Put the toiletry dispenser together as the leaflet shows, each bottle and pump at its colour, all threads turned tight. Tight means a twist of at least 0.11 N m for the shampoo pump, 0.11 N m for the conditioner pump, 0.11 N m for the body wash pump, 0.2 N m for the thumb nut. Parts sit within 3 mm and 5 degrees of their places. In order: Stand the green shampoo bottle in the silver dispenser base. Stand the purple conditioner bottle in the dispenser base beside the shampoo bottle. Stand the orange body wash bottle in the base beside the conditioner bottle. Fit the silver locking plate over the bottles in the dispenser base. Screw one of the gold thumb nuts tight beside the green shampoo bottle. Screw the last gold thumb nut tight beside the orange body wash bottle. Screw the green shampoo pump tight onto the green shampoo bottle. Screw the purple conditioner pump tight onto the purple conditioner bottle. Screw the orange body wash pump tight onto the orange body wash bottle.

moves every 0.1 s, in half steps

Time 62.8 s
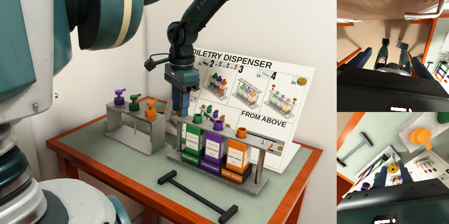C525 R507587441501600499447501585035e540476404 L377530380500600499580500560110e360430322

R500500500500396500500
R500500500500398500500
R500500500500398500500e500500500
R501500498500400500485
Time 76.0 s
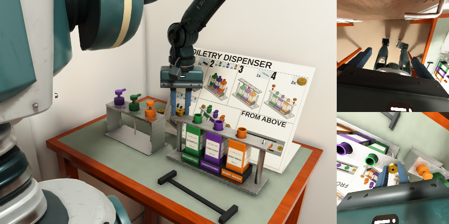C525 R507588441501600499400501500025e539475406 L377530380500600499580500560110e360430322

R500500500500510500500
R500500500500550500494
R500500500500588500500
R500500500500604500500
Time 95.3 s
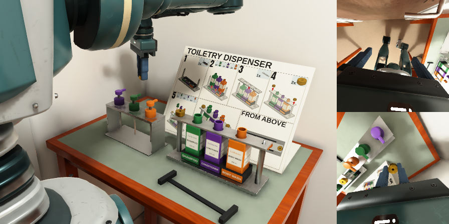C525 R478578487500600500461500592025e528508434 L377530380500600499580500560110e360430322

B499501484
B499502472
B499502460
B499502450
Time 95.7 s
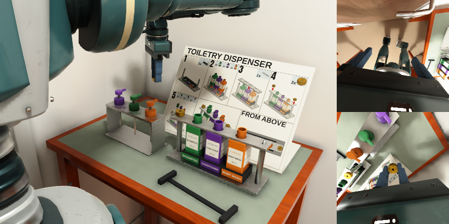C525 R492578482500600500470500596025e535508425 L381530384500600499585500552110e359430327

B498503442
B497503435
B497503429
B498504425
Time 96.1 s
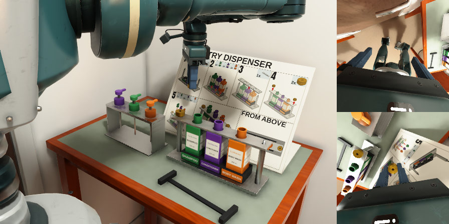C525 R520578465500600500490500600025e550508402 L392530392500600499594500534110e359430340

B498504423
B498504422
B497504424
B497503427
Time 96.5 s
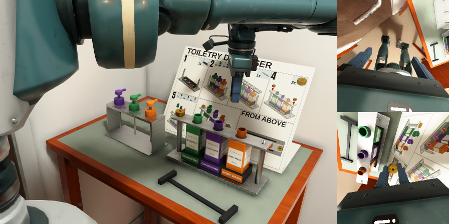C525 R547578439500600500514500599025e561508371 L405530399500600499599500511110e361430356

B498503432
B498503439
B498503447
B499502456
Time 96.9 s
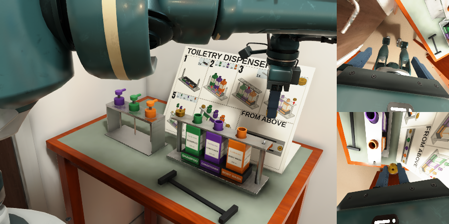C525 R563578416500600500531500595025e565508345 L416530401499600499600500493110e366430368

B499502466
B499501478
B500500489
hold
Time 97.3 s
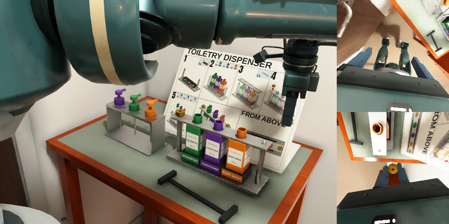C525 R568578408500600500537500593025e565508334 L420530402499600499599500487110e368430372

hold
hold
hold
hold
hold
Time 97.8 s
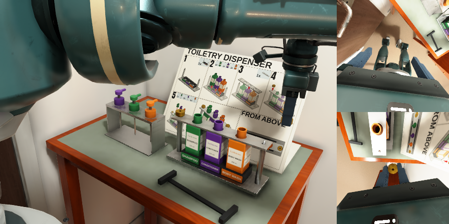C525 R567578408500600500537500593025e565508335 L420530402500600499599500487110e368430372

R490500497500470500500
R483500494500440500500
R479502492501428498500
R478502494501430498500
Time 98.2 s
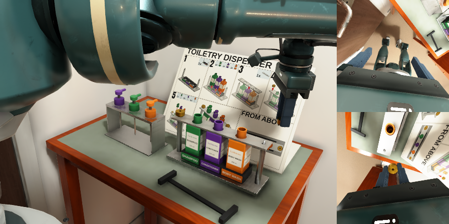C525 R564578407500600500502500600025e565507334 L420530402500600499599500487110e368430372

R478500494500430500500
R478500494500428500500
R479502492500428500500
R479502492500430500500
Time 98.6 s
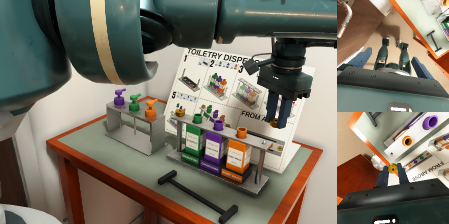C525 R560578406500600500450500587025e565507333 L420530402500600499599500487110e368430372

R480504495500430500500
R482508496500430500500
R487516496500438500500
R490522497501452498500
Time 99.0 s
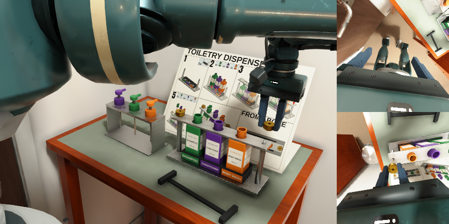C525 R556580405499600499414500552025e565507333 L420530402500600499599500487110e368430372

R496516500501474498500
R498504499500492500500
hold
hold
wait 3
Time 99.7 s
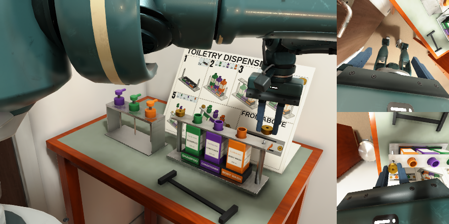C525 R555582404500600500409500542025e565507333 L420530402500600499599500487110e368430372

R500502500
R497506496
R495508496498500499500
R495510496
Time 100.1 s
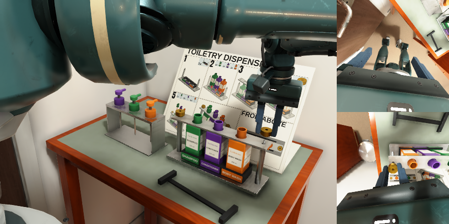C525 R555583404500600499409501542025e565507333 L420530402500600499599500487110e368430372

R499512497
R501512498
R500510500
R500510500
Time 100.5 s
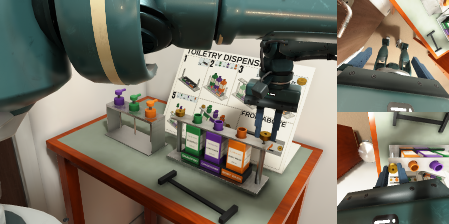C525 R555586404500600499409501542025e565508333 L420530402500600499599500487110e368430372

R500510500
R500512500
R500512500
R501508498
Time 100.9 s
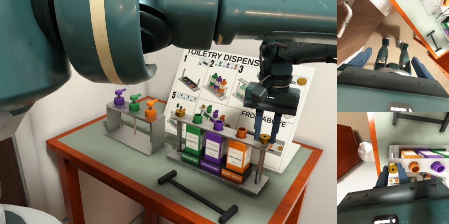C525 R555588404500600499409501542025e565509334 L420530402500600499599500487110e368430372

R500500500
hold
hold
hold
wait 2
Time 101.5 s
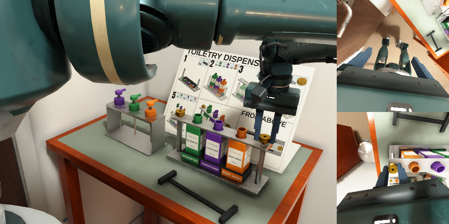C525 R555588404500600499409501542025e565509334 L420530402500600499599500487110e368430372

R500500500498542499500
R500500500498586499500
R500500500500602500500
R500500500500602500500
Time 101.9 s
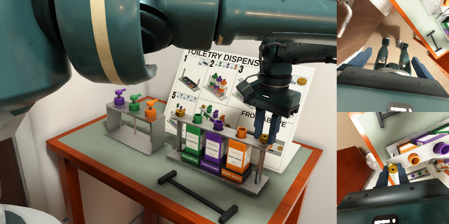C525 R555588404500600499441501580025e565509334 L420530402500600499599500487110e368430372

R500500500498602499500
R500500500500604500500
R500500500500604500500
R500500500498602499500
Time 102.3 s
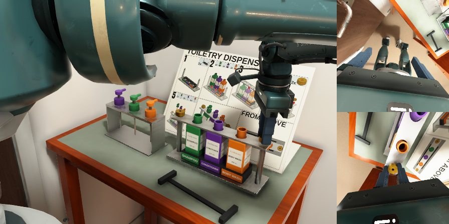C525 R555588404500600499514501599025e565509334 L420530402500600499599500487110e368430372

R501500498500602500500
R501500498500604500500
R501500498498602499500
R501500498498604499500
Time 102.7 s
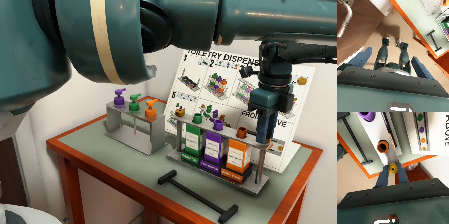C525 R555588404500600499579500562025e565509334 L420530402500600499599500487110e368430372

R501500498500604500500
R501500498500604500500
R501500498498604499500
R501500498498602499500
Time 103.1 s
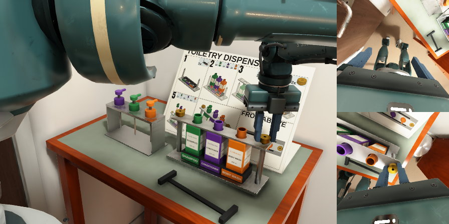C525 R555588404501600499599499489025e565509334 L420530402500600499599500487110e368430372

R501500498500602500500
R501500498500604500500
R501500498498604499500
R501500498500604500500
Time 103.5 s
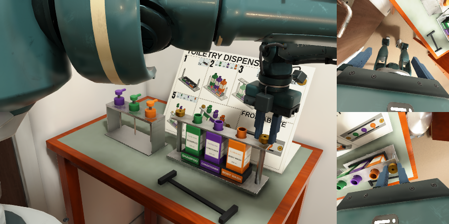C525 R555588404501600499563499423025e565510334 L420530402500600499599500487110e368430372

R501500498500602500500
R499500497497602501500
R499500497500602500500
R499500497500604500500
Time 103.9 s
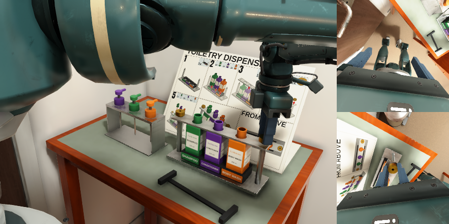C525 R555588404501600499492499400025e565509334 L420530402500600499599500487110e368430372

R499500497498604499500
R499500497498602499500
R499500497500604500500
R499500497500598500500
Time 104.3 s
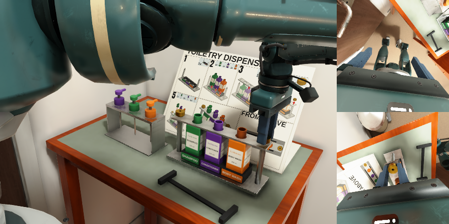C525 R555588404501600499425500434025e565509334 L420530402500600499599500487110e368430372

R499500497499560502500
R500500500499520502500
hold
R500500500500500500500
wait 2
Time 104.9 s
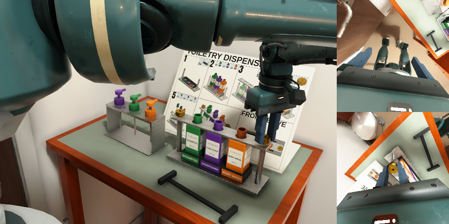C525 R555588404500600499410500457025e565509334 L420530402500600499599500487110e368430372

R501502498500490500510
R501502498500472500500
R500500500500442500500
R499498502500414500500
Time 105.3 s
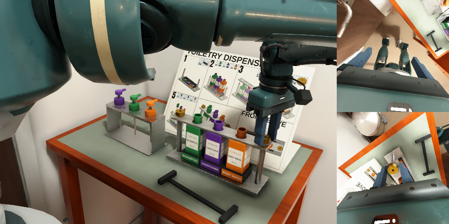C525 R555588403500600499422499438035e565509334 L420530402500600499599500487110e368430372

R499500502500398500500
R500500500500396500500
R502500501500396500500
R500500500500396500500
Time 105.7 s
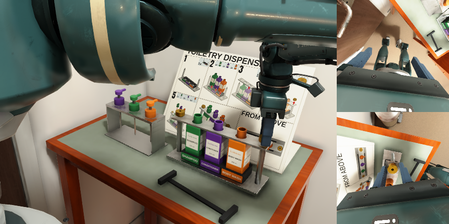C525 R555588404500600498487499401035e565510334 L420530402500600499599500487110e368430372

R500500500500396500500
R500500500500396500500
R499500502500396500500
R499500502502396501500
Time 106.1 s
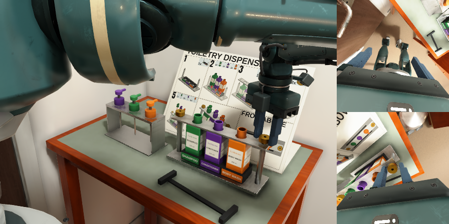C525 R555588404501600498561498421035e565510334 L420530402500600499599500487110e368430372

R500500500502398501500
R500500500500396500500
R499500502500396500500
R499500502500396500500
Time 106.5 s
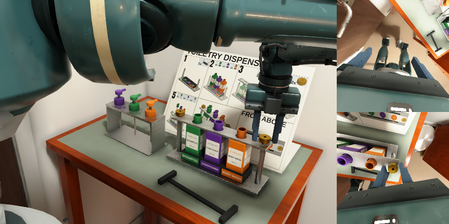C525 R555588404500600499599500486035e565510334 L420530402500600499599500487110e368430372

R500500500500396500500
R499500497500396500500
R499500497500396500500
R500500500500396500500
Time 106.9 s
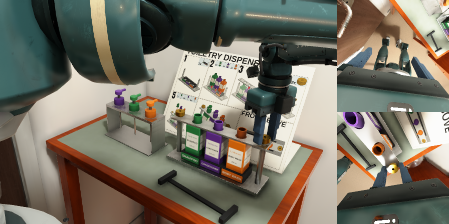C525 R555588404500600499580501559035e565510334 L420530402500600499599500487110e368430372

R500500500500396500500
R500500500500396500500
R500500500500396500500
R498500499500398500500
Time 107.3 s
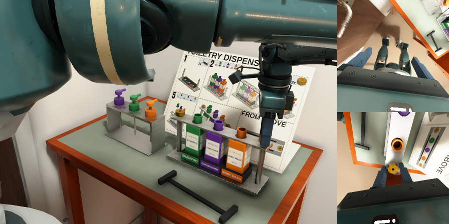C525 R555588404501600499515501599035e565510334 L420530402500600499599500487110e368430372

R499500497500398500500
R501500498500396500500
R500500500499396502500
R500500500499402502486
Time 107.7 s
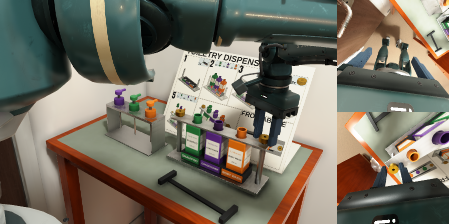C525 R555588404500600498442501581035e565510334 L420530402500600499599500487110e368430372

R500500500500428500500
R502500501500458500500
R503500499500486500500
R502500501500510500500
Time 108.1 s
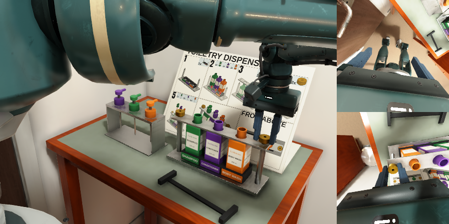C525 R555588404500600498417501556026e565510334 L420530402500600499599500487110e368430372

R500500500500552500493
R500500500500588500504
R502500501500604500500
R502500501500608500500
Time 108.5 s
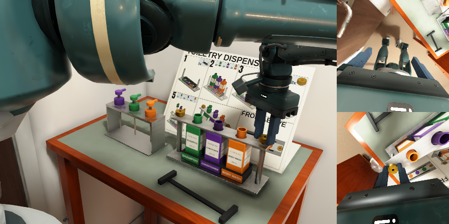C525 R554588404500600499458501591026e565510334 L420530402500600499599500487110e368430372

R503500499498608499500
R503500499498606499500
R503500499498606499500
R503500499498608499500
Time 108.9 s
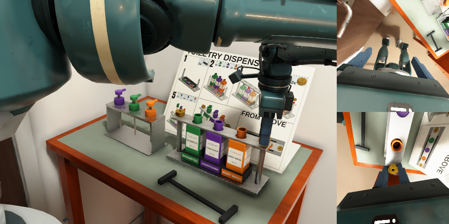C525 R554588404500600499536501593026e565510334 L420530402500600499599500487110e368430372

R503500499498608499500
R504500497498608499500
R504500497498608499500
R502500496498608499500
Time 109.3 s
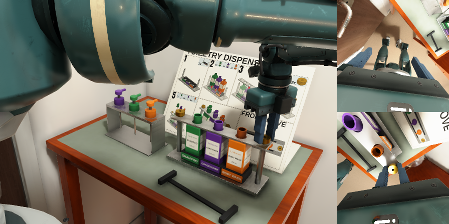C525 R555588404500600499592500538026e565510334 L420530402500600499599500487110e368430372

R502500496498608499500
R502500496497606501500
R502500496497606501500
R500500496498608499500
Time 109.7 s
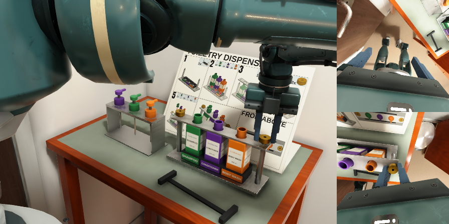C525 R555588404500600499592499460026e565511334 L420530402500600499599500487110e368430372

R500500496498608499500
R500500496499606502500
R500500496499606502500
R500500496498608499500e503494504
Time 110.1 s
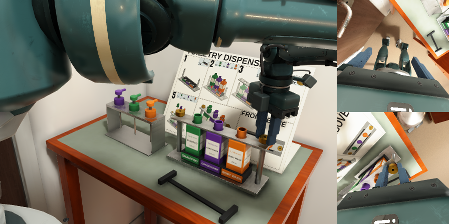C525 R555588404500600499535499406026e565510334 L420530402500600499599500487110e368430372

R499500497498608499500
R499502497499608502500
R499502497499606502500
R499502497497606501500
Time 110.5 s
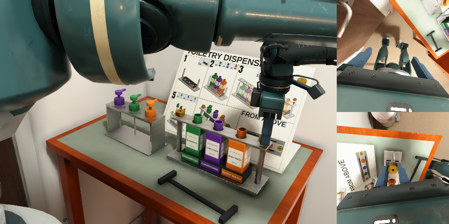C525 R555588404500600499457499410026e565510334 L420530402500600499599500487110e368430372

R499502497498608499500
R498502499500600500500
R498502499499562502500
R498500499499522502500
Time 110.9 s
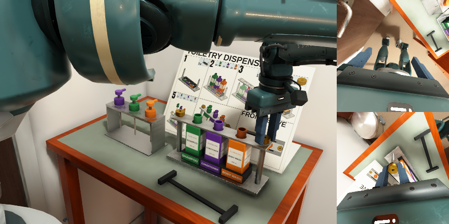C525 R555588404500600499410500456026e565510334 L420530402500600499599500487110e368430372

R500500500500504500500
hold
hold
R500500500500488500510
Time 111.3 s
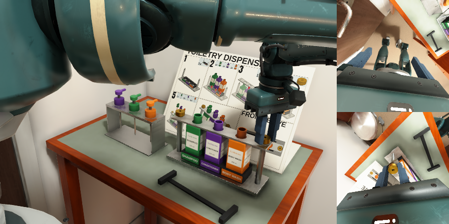C525 R555588404500600499410500456027e565510334 L420530402500600499599500487110e368430372

R500500500500472500509
R500500500500442500500
R500500500500414500500
R500500500500400500500
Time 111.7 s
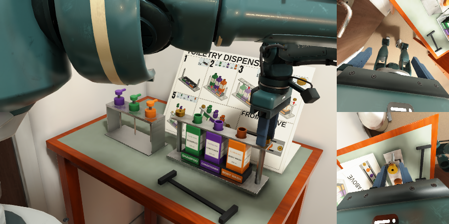C525 R555588403500600499442499419035e565510334 L420530402500600499599500487110e368430372

R499500502500396500500
R501500503500396500500
R502500501500396500500
R500500500500396500500
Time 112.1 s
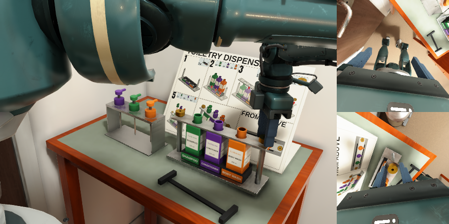C525 R555588404500600498516498401035e565510334 L420530402500600499599500487110e368430372

R500500500500396500500
R500500500502396501500
R500500500502396501500
R500500500500398500500
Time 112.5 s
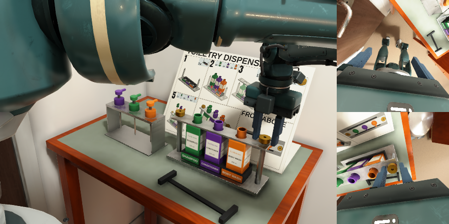C525 R555588404500600499581499441035e565510334 L420530402500600499599500487110e368430372

R499500502500398500500
R499500502500396500500
R500500500500396500500
R498500499500396500500
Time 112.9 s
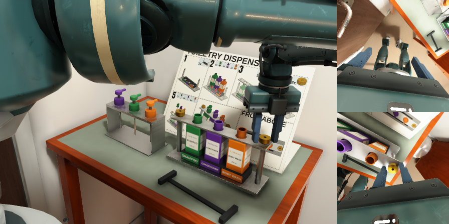C525 R555588404500600498599500514035e565510334 L420530402500600499599500487110e368430372

R498500499500396500500
R500500500500396500500
R501500498502396501500
R499500497502396501500
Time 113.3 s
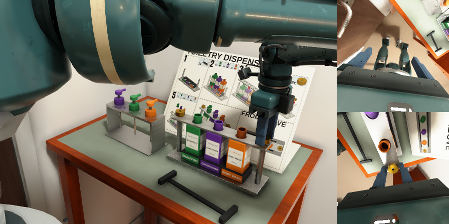C525 R555588404500600499560501580035e565510334 L420530402500600499599500487110e368430372

R498500499500396500500
R499500502500396500500
R500500500500398500500
R501500498500398500500
